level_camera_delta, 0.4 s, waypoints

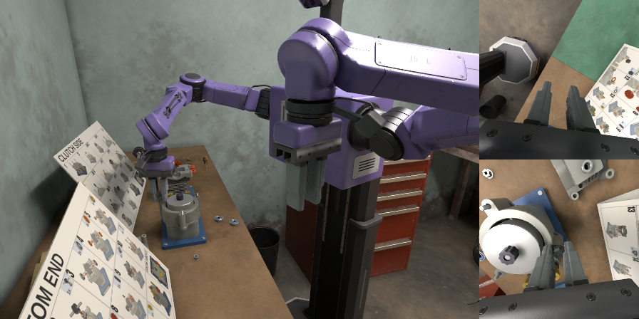R -245 409 806, 0 100 0, -100 0 -2, 18. L 98 216 417, 0 100 0, -82 0 -57, 26. Base. Camera 534, 0 34 94, 100 1 0

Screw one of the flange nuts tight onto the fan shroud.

R499500501500498500482 L500500500 B500500500
